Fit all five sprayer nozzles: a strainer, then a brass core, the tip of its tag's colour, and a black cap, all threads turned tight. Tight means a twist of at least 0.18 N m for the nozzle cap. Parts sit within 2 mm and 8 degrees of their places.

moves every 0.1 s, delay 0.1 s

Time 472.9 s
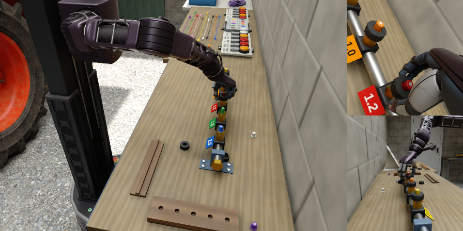C537 R549636464499600499592501540039t513514604i520564606m505565605r492534556l482533550e490559412

R502498501500470499500e497511493
R501499501500473499500e495533485
R499500500500473500500t500501500i500498500m500499500e493543484
R499499499500478500500t500505500i500494500m500495500
R498500501500487500500
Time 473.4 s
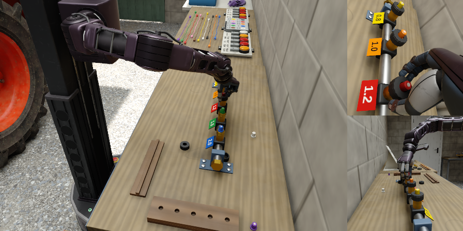C537 R550636464499600500561500579038t513514604i520563606m505565605r492534556l482533550e488567408

R499499502500494499500t500505500i500494500m500495500
R499500502500497500500t500504500i499499500m500495500
R499499501500505500500t500499500m500495500
R499500501499518500500t500503499i499496499m500499499e501476503
R499500501499527500500t500507498i499492498m500498498r500500498l500500499
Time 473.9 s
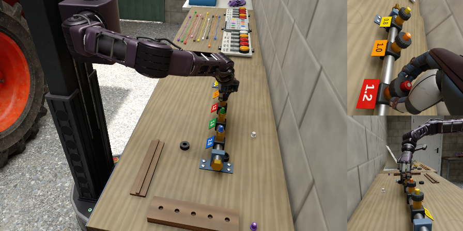C537 R550636464500600500559500581030t513517605i520560606m505559606r492534556l482533550e488571407

R498500501500530500500t501510498m500497498l500500498e503470508
R498500501500532500500t501508499r500500497e500493501
R498500501500536500500t502508499l501500498e498513495
R499499500500540500500t504509499m500495499r500500498l501501498
R499499501500547499500i499492499r500500498
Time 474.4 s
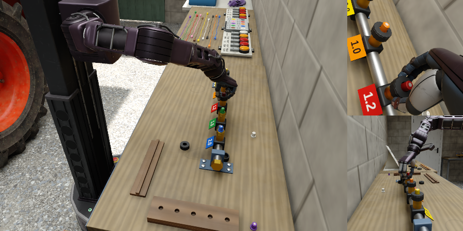C537 R550636464499600500592501539028t511519604i520559606m505560605r492534553l482533547e488563409

R500499501500553500500t503510498i499491498m500494498r500500498l500500498e514509520
R499499502500559500500r500500498l500500498e521502534
R499500502499561500500t502511498r500500498e524489546
R499500502499561500500r500500498l500501498e524479557
R498499501499561500500e520473564
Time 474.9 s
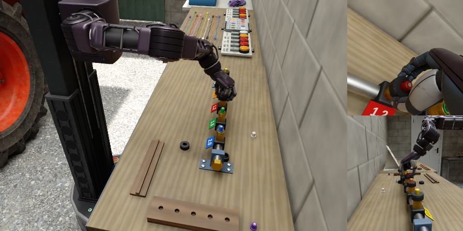C537 R550636464500600501586500449028t512519604i520558605m505559605r492534550l482534545e495566420

R498499501499562501500t504512497m499495499r500501498e515478567
R498500500499562501500t505511498i499493499m499495499e510484569
R499499501499545500500t503505499i499497499m500498499r500500499e505492552
Rt502500500i500501500m501500500r500499501
R498499501500492500500t501497500i499503500m501502500e499498494
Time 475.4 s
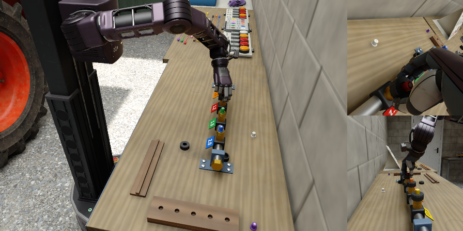C537 R550636464500600500512500401028t509519604i521558605m505560605r492534548l482534543e503556450

R498499500500468500500t501495500i499505500m500504500
R498499500500455500500t501495500i499507500m500505500r500500502l500500501e494489467
R499499501500450500500t502497500r500500503l500499503e492491461
R499499502501450500500i500502500r500499503e491504452
R499499501500449500500r500500502l500499504e488511447
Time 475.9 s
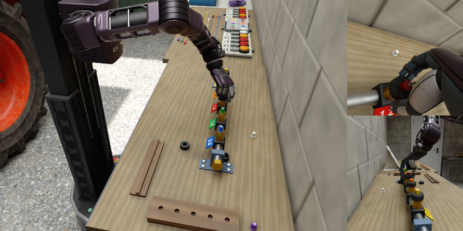C537 R550636464500600500567500425040t511513604i520566605m506565605r492533551l482534545e500553440

R499500501500450500500r500500502e485515448
R499500501500450500500r500500502l500500503e482516451
R499500501501450500500
R499499500501450500500t501501500i500498500m500499500r500501502l501500502e483506468
R500499500501461499500t501505500i500495500m500495500
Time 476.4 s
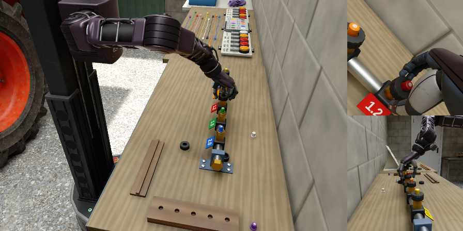C537 R550636464500600500600500502040t512513604i520565605m506565605r492533554l482533549e493559417

R501499501501479499500i500495500
R500500501500493500500i500494500m500495500
R499500501500498501500t500504500i500494500m500495500
R499500501500512500500i500499500m499500500
R499500501500534500500t500501500i500498500m500499500
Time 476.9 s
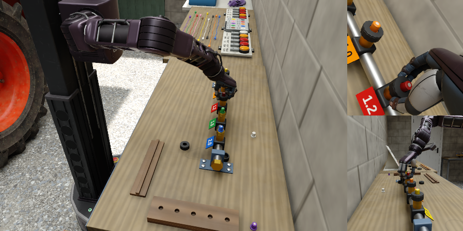C537 R550636464500600500596500530030t513518604i520559606m506560605r492534555l483533550e490559412

R499500501500551500500t500506499i499496499m500497499r500500499l500500499e514511520
R500499501500557500500t502510498i499492498m500494498r500500497l500500498
R500499501499543500500t502511498
R499499501499523500500t503512498i499492498m499493498l500500498
Rt505512498r500500498l501500498
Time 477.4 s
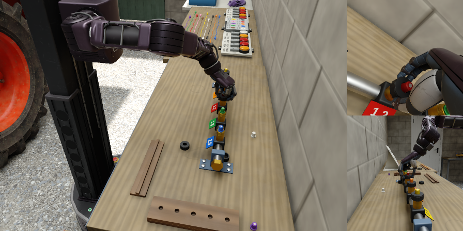C537 R550636464500600500590501457027t510519604i521557605m505560605r492534553l482533548e496563421

Rt507512498i498494499r500500498
Rm500493498r500500498l500500498
R498499500500501500500t508515497i497491498m500492498r500500498l500500498
R499499500500505500500t508523493i497487496m500487496r500500498e502498505
R499499500500511500500t509525491i497485495m499486495r499500498l500500498e504492512
